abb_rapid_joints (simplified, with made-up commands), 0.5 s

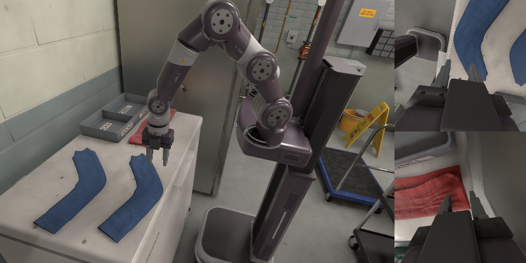R joints 12 55 13 75 14 32 -22, 560 -268 892, 13 10 -99, -3 -99 -11, 44. L joints 19 32 6 118 0 24 76, 397 304 972, 0 0 -100, 100 9 0, 44. Torso joints 766. Base. Camera 178 867 1484, 14 -83 -54, -97 -23 10
T_ROB_R: MoveAbsJ [12.3,54.9,12.8,75.3,14.2,31.6,-21.8], v10, fine, tool0;
T_ROB_R: g_MoveTo 43.9;
T_ROB_L: MoveAbsJ [18.9,32.1,5.7,117.6,-0.1,24.5,76.2], v10, fine, tool0;
T_ROB_L: g_MoveTo 44.0;
Set_torso [766.0];
Set_base [0.0,0.0,0.0];

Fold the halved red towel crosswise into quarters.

T_ROB_R: MoveAbsJ [11.9,59.1,13.2,72.3,14.7,29.9,-21.6], v60, fine, tool0;
Set_base [-0.1,-0.1,0.0];
